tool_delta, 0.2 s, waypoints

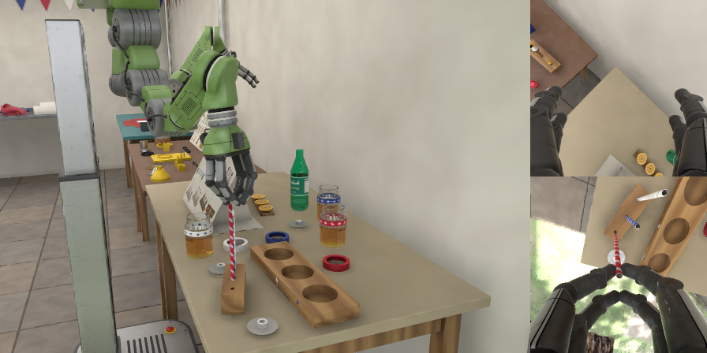R -67 280 901, 12 99 -8, 77 -4 64, 2, tips 18 -9 147, 18 10 148, -18 7 146, -18 -5 146. L -108 128 2051, 44 85 30, 83 -26 -49, 126, tips 18 74 147, 18 -74 147, -18 -74 147, -18 74 147. Base. Camera 543, 0 25 97, 100 1 0

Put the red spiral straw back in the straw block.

R500500501500500500498t500507497i501488495m500493497r500507497 L500500500 B500500500
